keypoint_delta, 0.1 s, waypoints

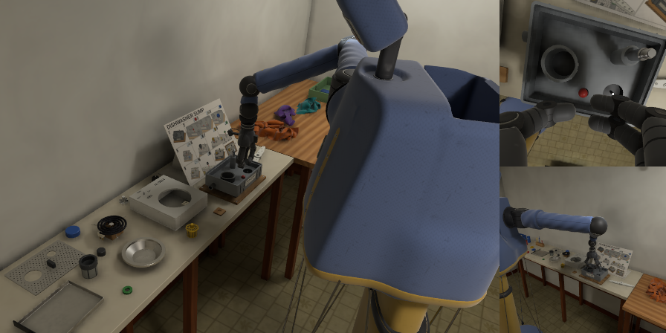R 52 979 1668, 0 100 1, 34 0 94, 17, tips 0 -21 159, 15 19 160, -15 19 161. Base. Camera 1108, 4 51 86, 100 -8 0

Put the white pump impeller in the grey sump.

R500500500497500492502500508t500491508i500510507m500511508 B500500500
